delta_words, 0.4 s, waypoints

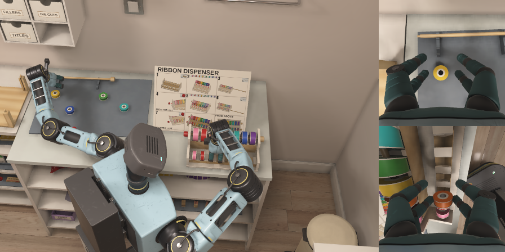R 144 1465 1059, 1 98 21, -7 21 -98, 50, tips 19 -33 131, 19 33 131, -19 29 133, -19 -24 132. L -612 1464 1458, 4 82 57, 100 0 -7, 54, tips 19 35 131, 19 -35 131, -19 -35 131, -19 35 131. Base. Camera 1544, 2 77 64, 100 -2 0

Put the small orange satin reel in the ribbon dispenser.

R right 1 down 13 away 4 open 1t500500500m500486497r500513496 L left 3 down 23 tipaway 0 close 1t500501500i500500500m500500500r500500500 B500500500
